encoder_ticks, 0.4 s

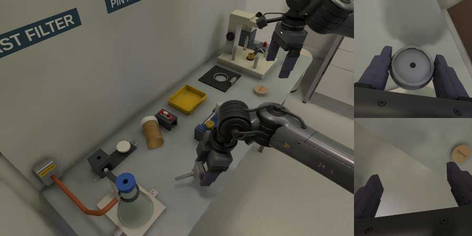R joints 23 -8 -41 87 35 -111 128, 463 28 1045, -1 6 -100, 86 -51 -4, 94. L joints -10 6 3 98 45 -79 16, 373 401 889, 11 25 -96, -88 47 2, 60. Torso joints 617. Base. Camera 143 650 1456, 57 -40 -72, -58 -81 -1
2307,1960,1582,3040,2448,780,3510,94,1939,2113,2079,3165,2560,1153,2228,60,617,0,0,2048

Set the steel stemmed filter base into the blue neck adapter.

2306,1961,1582,3040,2448,780,3510,94,1894,2163,2117,3292,2432,1100,2060,50,617,0,0,2048
